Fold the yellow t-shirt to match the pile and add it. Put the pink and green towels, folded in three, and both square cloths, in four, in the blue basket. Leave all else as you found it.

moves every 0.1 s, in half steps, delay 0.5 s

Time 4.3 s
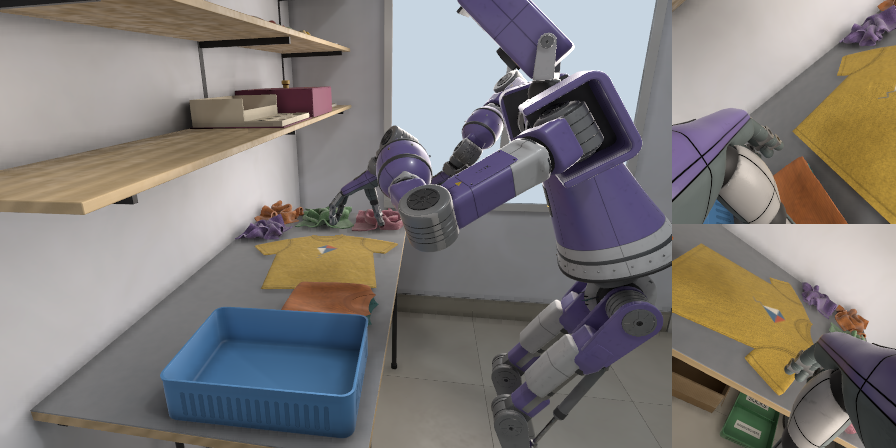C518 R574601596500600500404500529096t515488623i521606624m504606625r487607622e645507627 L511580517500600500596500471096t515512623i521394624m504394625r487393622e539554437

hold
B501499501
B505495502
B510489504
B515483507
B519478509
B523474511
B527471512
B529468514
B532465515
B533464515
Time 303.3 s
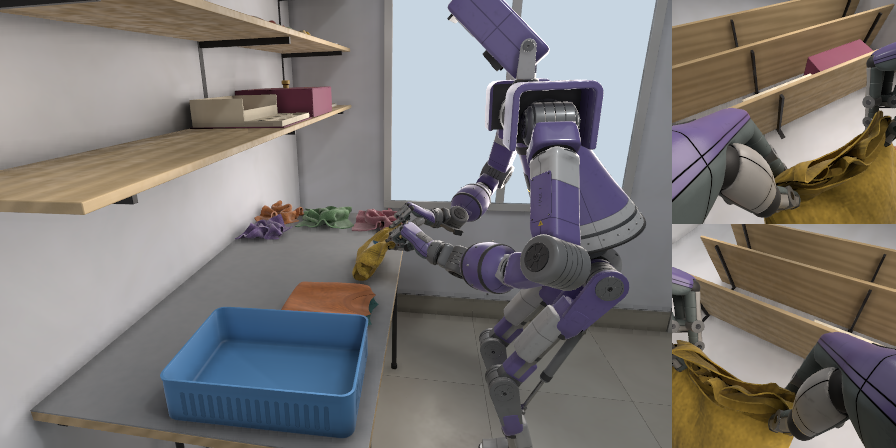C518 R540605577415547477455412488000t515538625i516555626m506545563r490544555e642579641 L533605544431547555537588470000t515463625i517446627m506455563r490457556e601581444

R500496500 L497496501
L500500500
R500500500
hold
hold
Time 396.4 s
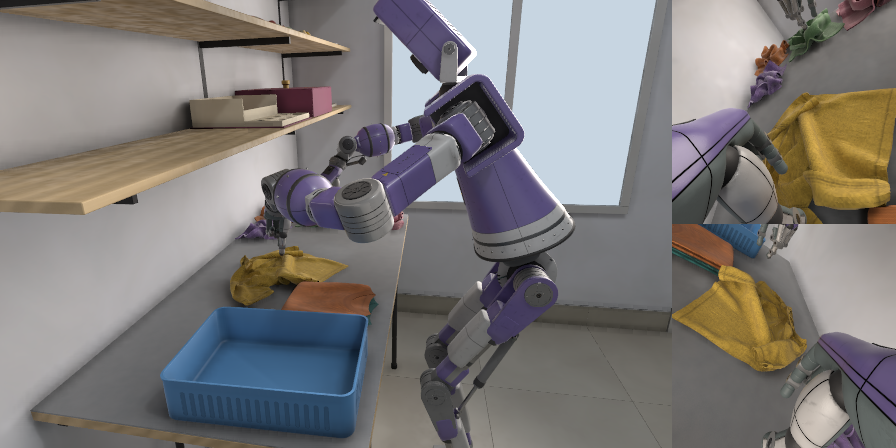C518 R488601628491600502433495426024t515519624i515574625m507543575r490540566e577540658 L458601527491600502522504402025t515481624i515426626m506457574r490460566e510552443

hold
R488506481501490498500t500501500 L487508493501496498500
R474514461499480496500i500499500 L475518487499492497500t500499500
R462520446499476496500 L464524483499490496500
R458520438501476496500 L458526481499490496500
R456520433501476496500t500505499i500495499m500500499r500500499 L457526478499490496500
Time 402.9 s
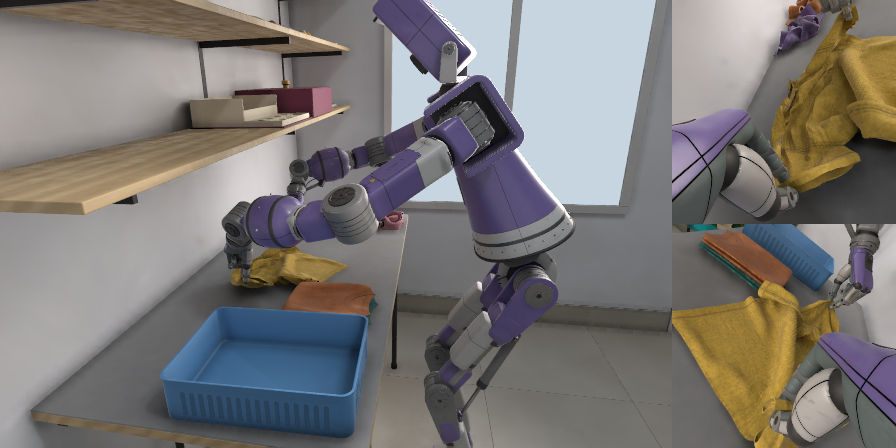C518 R462617600497600500476500403000t515539623i516555624m507545563r490543556e537555633 L434618518498600500541501409000t515461623i516445624m507455563r490457556e505557457

R500486547500512511500 L505484515502504507500
R500486547500510513500 L507486515502504507500
R500486549500512513500 L505484515502504507500
R500486547500512511500e527488520 L506484513500504506500
R501484545502512511500 L506484513500504506500
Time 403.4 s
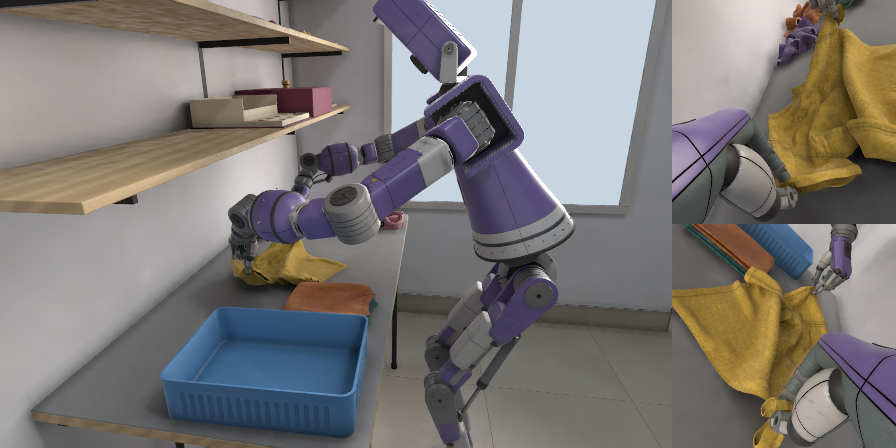C518 R462613613486599501466496406000t515539623i516555624m507545563r490543556e546554640 L436613522492600502538505407000t515461623i516445624m507455563r490457556e505557455

R500486547502512513500 L505486515502504507500
R500488547500512513500 L505486515502504507500
R500486547500510511500 L505484515502504507500
R502486543500510511500 L506486513500504506500
R501492528 L503492510501502504500
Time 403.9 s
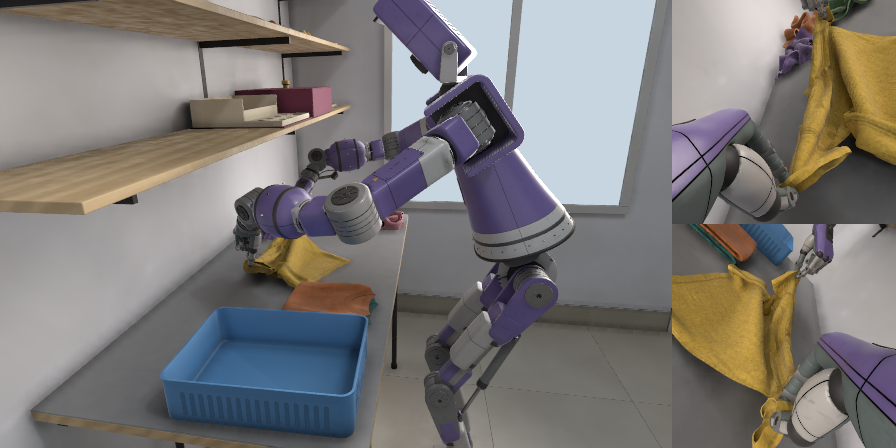C518 R462609626475597504456493410000t515539623i516555624m507545563r490543556e553552646 L437609526485599503534508406000t515461623i516445624m507455563r490457556e506556454

L501496503
L500500500
hold
hold
hold
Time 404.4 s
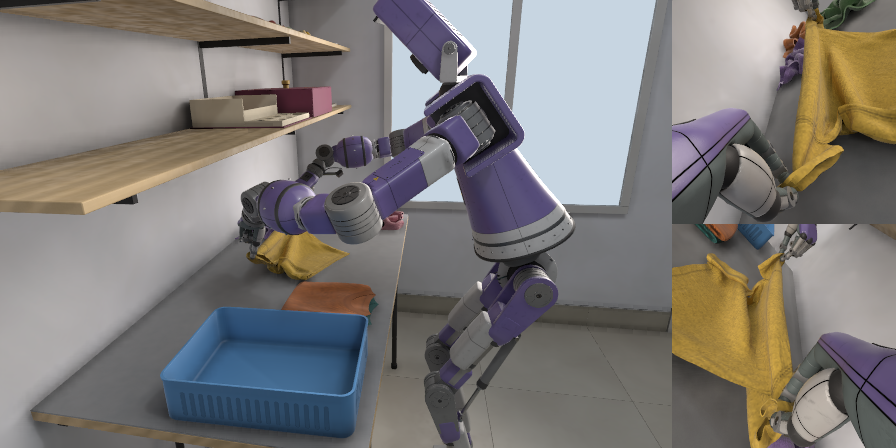C518 R461606637467594506449488415000t515539623i516555624m507545563r490543556e559552649 L438606529480598504530510405000t515461623i516445624m507455563r490457556e506556453

hold
hold
hold
hold
R490510503501502503500 L489508502
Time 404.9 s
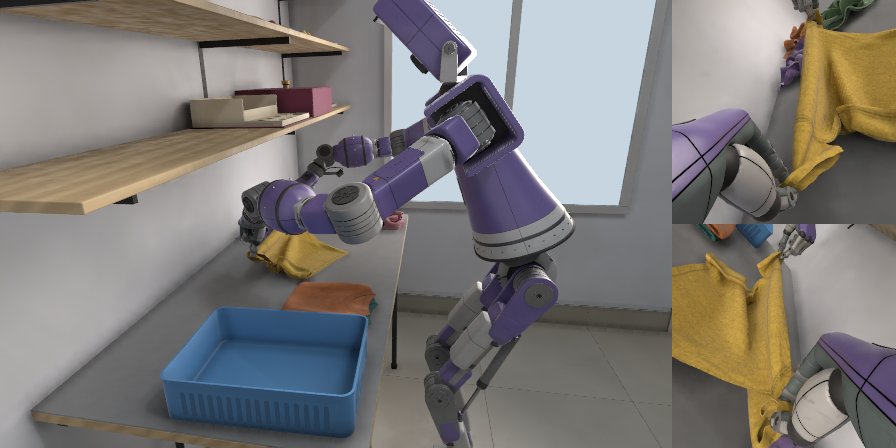C518 R461606637467594506450488414000t515539623i516555624m507545563r490543556e559552649 L438606530480598504530511405000t515461623i516445624m507455563r490457556e506556453

R479518505501502504500 L478518503499500502500
R473526505501500504500 L471526504501500504500
R470526506502500505500 L471530504
R475530504502502505500 L475532504501500504500
R482530504502502505500 L482530504
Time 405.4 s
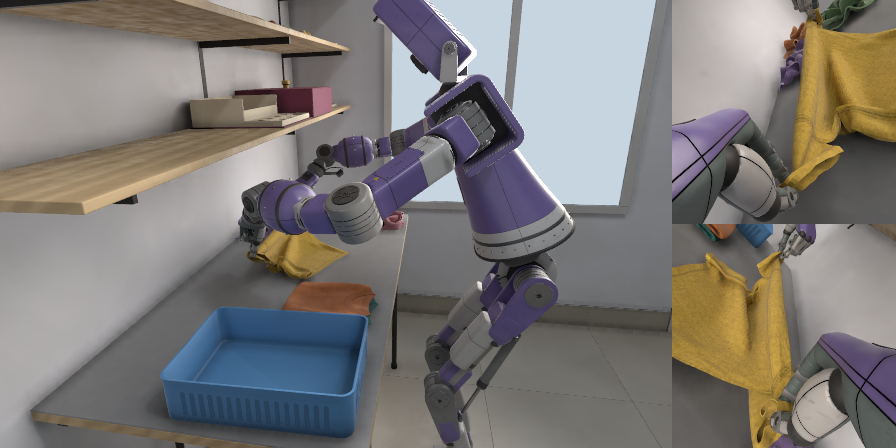C518 R461606637466594507449488415000t515539623i516555624m507545563r490543556e558552649 L438606530480598504530511405000t515461623i516445624m507455563r490457556e506556454

R495530502501500503500 L493528502500500500500
R502528501501500498500 L503528499499500497500
R508528501499500496500 L510530495499500497500
R511528498499500496500 L514530497499500496500
R515530499499500496500 L517530495498500493500
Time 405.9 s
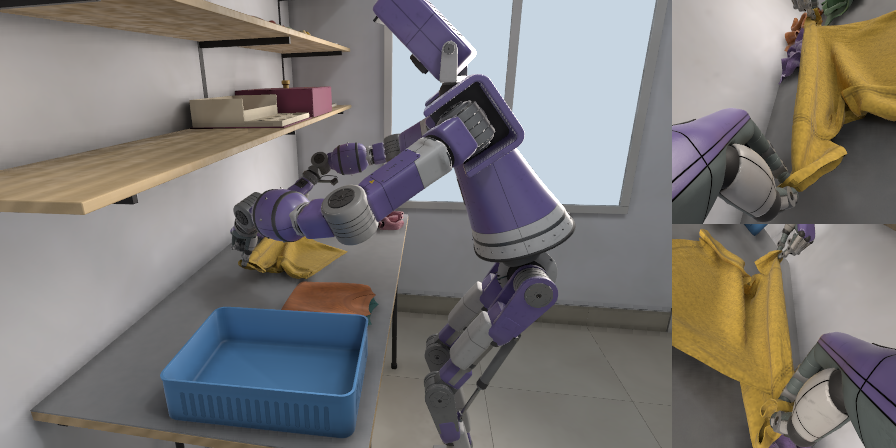C518 R454614638462592508449487415000t515539623i516555624m507545563r490543556e552557643 L431614531477597505530512405000t515461623i516445624m507455563r490457556e504559460

R518528498498500493500 L518526496498500493500
R522528497498500493500 L524530494499500491500e504502495
R525530496500500494500 L526530492497500490500e505502493
R527528495499500496500 L524526492496500492500
R525524494498500495500e514502507 L524526494498500493500
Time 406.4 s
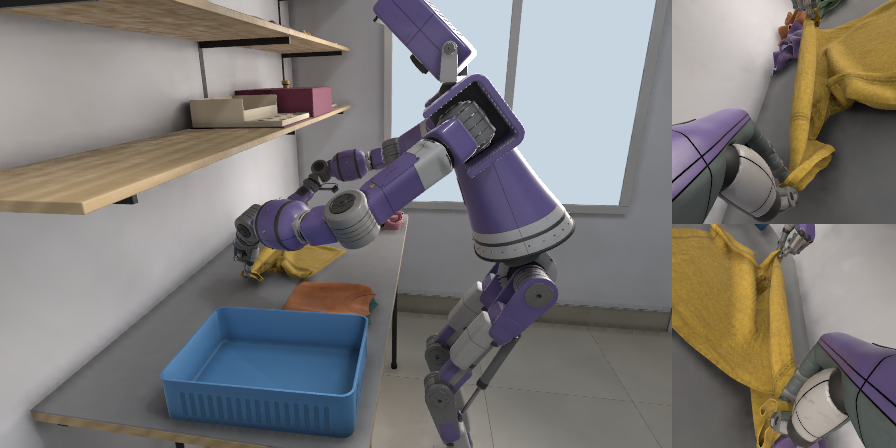C518 R456622638465593508449488415000t515539623i516555624m507545563r490543556e551559641 L433622530481598504530510405000t515461623i516445624m507455563r490457556e505562462

R522520497498500493500 L519520494499500491500
R516514497 L515516495499500491500i502513495
R510510497499500496500t501509497i501491497m500500502r500499502 L510510497t501491497i502509497m500500502r500501502
Rt501500500i500500499m500499503r500498506 Lt500501500i500501500m500503505r500502506
Rt500491501i499509501m499499509r500499507 Lt500509501i499492501m499501511r500503507
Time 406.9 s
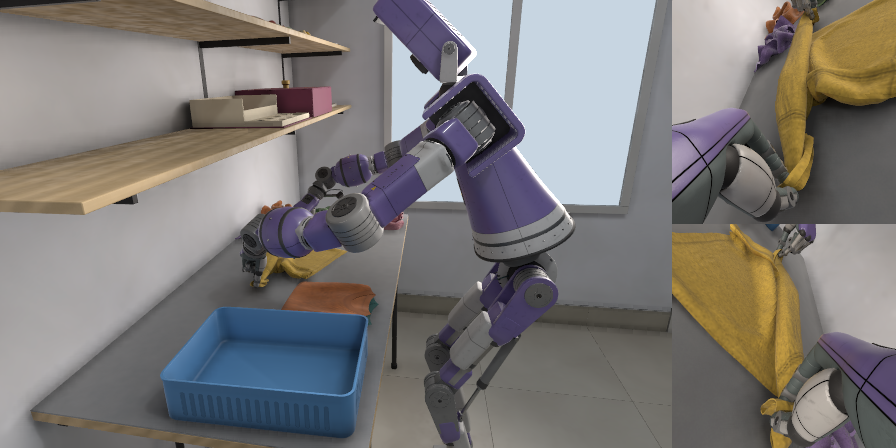C518 R463629637470595506448490415000t515539623i516555624m507545563r490543556e554561642 L440629528488599502531506405000t515461623i516445624m507455563r490457556e507564460

Rt500490501i499510501m499499505r500500507 Lt500510501i499491501r500502507
Rt500490501i499509501r500499505 Lt500509501i499491500m500499506r500500505
Rt500496501i499503501m500500502 Lt500504500i499496500
Lt500501500i500499500
Rt500498500i500502500 Lt500503500i500498500
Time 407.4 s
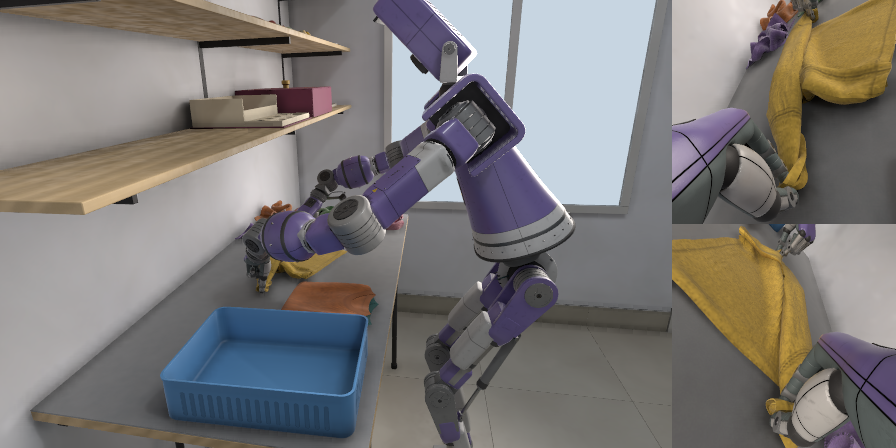C518 R465631636473596506448491415000t515537623i516557624m507544567r490541561e555561642 L442631528492600502531504405000t515463623i516443625m507457568r490460561e508564460

Rt500496500i500504500m500500502 Lt500505500i500496500
Rm500500502
Rm500500502
hold
hold
R500496500t500499500i500501500 L500498500t500502500i500498500
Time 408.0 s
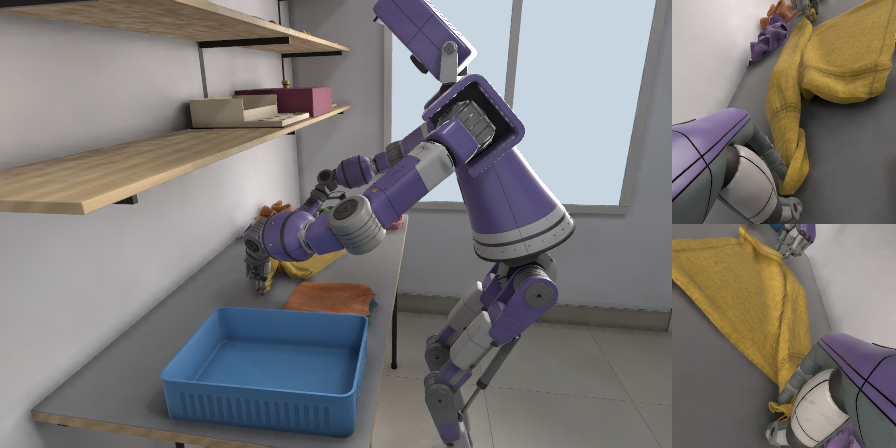C518 R465631636473596506448491415012t515528624i515566626m506544572r490540566e555561642 L442631528492600502531504405012t515472624i516434625m507456574r490460566e508564460

R503482499t500498500i500502500 L503482499
R507466498499500497500t500499500i500501500 L505466498t500503500i500497500
R510454497t501497500i500503500 L509452499
R510450495499500497500t501499500i500501500 L511448500t500503500i500497500
R513448494499500497500t500496500i500504500 L511446498
R515448493499500496500 L513448498
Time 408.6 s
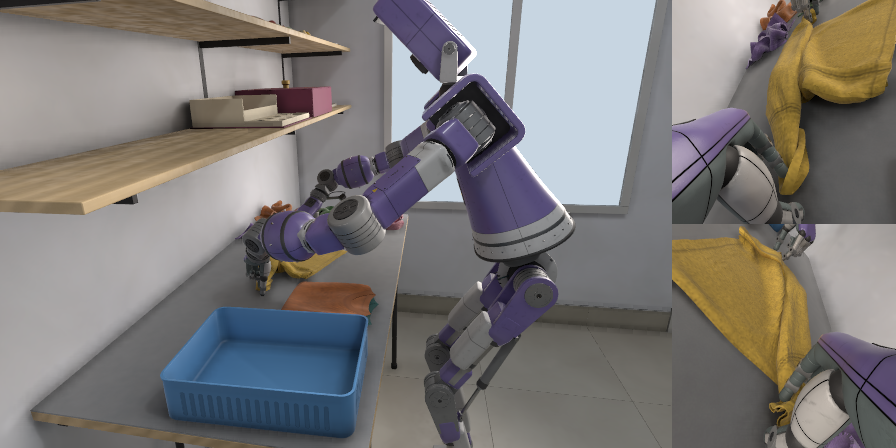C518 R465631636473596506448491415017t515524625i515570626m506544574r490540566e556561643 L442631528492600502531504405018t515477624i515430625m507456574r490460566e508564460

R523452489498504493500 L522452499499500497500
R533454486497508490500 L530454498499500496500
R545456480495510490500 L544456497499500496500
R558454474495510490500e551456531 L556454497499500496500e512474462
R568456469495510490500 L567456496499500496500
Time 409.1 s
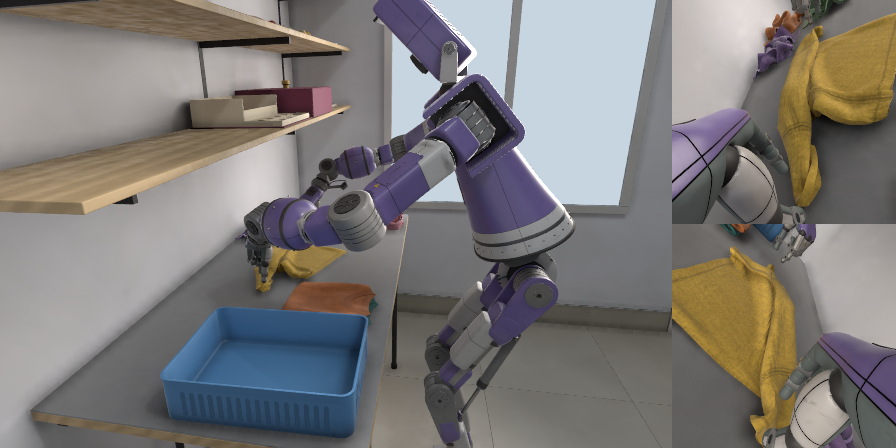C518 R468618635475597505448492415022t515521625i515573626m506544574r490540566e561555649 L445618527491600502531504405024t515480624i515426625m507456574r490460566e508559453

R573456467495510490500 L572458496499500496500
R577460464496510488500 L575460497499500496500
R574462465496510488500 L573462498499502496500
R572466466495510490500 L570466500499502496500
R568468471495510490500 L565468498498500495500
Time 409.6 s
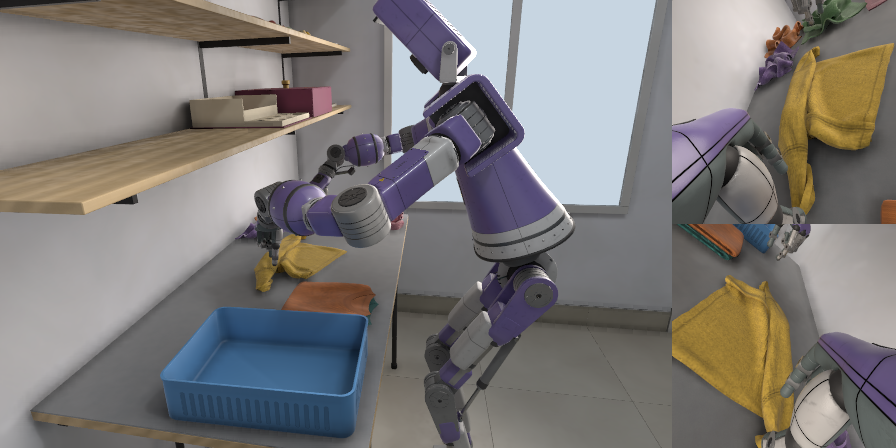C518 R480606630484599505441494420025t515519625i515575626m506544574r490540566e573545656 L456606527494600501531503405024t515480624i515426625m507456574r490460566e511553444

R555474477495510490500 L554474498498500493500
R541480481495508490500 L540478500
R523490489496504492500 L522488499
R508496496 L506496500
hold
